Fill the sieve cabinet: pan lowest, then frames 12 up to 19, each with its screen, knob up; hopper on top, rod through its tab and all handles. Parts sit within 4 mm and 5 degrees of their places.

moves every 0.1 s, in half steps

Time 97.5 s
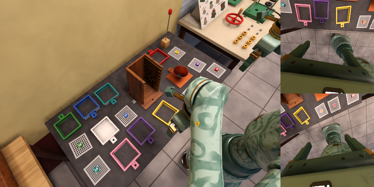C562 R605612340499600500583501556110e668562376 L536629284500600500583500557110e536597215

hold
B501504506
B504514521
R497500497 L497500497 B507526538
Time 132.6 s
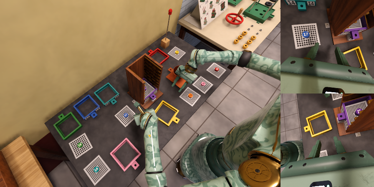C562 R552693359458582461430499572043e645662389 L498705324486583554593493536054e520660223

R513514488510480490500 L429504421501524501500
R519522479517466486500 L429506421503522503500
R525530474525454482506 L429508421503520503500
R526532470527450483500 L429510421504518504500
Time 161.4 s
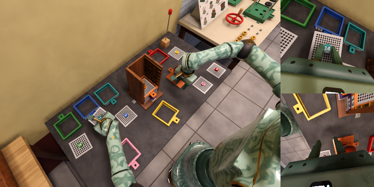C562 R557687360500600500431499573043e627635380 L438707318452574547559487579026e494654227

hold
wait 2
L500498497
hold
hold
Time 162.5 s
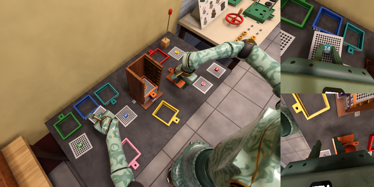C562 R558687362500600501432499574043e628635381 L438707322453574548561487578026e492654230

B516505476
B518505472
B520505470
B520505469
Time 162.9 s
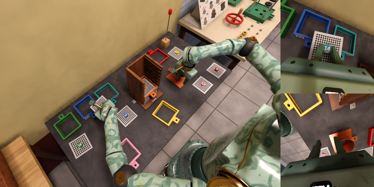C562 R560687371500600501439499579043e631635384 L437707340457574552567487573026e484654244

B520505470
B518505472
B516504475
B513503480
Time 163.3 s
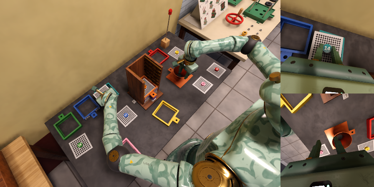C562 R563688379500600500445500583043e636635387 L438707358461574555572487568026e478654260

B509502486
B504501493
hold
hold
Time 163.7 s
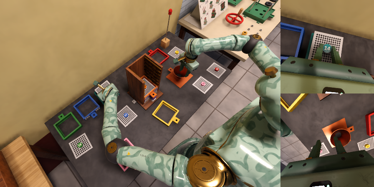C562 R565687383500600500448500585043e637635388 L439707366463574556575487565026e476654265

hold
hold
R511498500497510506500 L502508496499498501500
R524498502494522511512 L503518492500496503500
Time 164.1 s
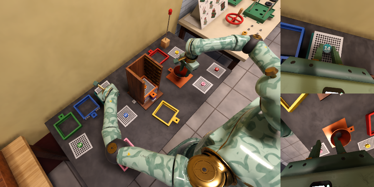C562 R565687383499600500448499586043e639635388 L439707366463574556575488565026e476654265

R539498507492534518500 L503522494500498503500
R551498510491544525500 L503522497
R558498512491552528500 L502522496
R559498513492554529500 L502522496499500501500
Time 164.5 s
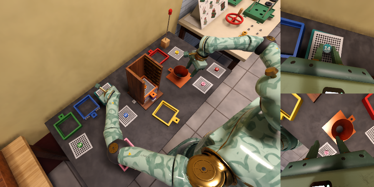C562 R576687385481598497479499598055e658638387 L440713365461574555574489566026e477656265

R556496516496552531500 L500520497490500501500
R553496516499548528500 L500518500482500501500
R542498513499538523500 L500516503477500502500
R529498508501526516500 L500514503479500501500
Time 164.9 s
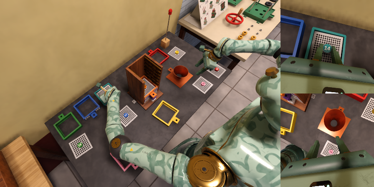C562 R587687389461592505514500599055e680639381 L440717365461579547574497567026e479657271

R514498503501512507500 L501508501486498500500
L500502500494498500516
hold
hold
